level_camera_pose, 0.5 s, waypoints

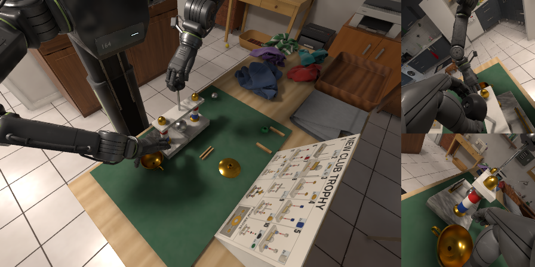R -156 566 335, 0 100 0, 67 0 75, 81, tips 13 -21 98, 18 99 98, 3 100 100, -11 100 96, -24 97 79. L -64 372 488, -8 100 4, 45 0 89, 45, tips 12 -9 104, 20 -67 105, 5 -66 105, -8 -35 47, -18 -35 43. Base. Camera 657, 2 79 61, 100 -3 0
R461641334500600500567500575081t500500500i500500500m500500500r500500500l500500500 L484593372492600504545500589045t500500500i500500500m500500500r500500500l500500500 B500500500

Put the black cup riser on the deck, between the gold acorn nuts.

Rt500501500m500499500l500501499 L484611372475596512545500589030t501484498i499508499m500508498r500501500l500501501
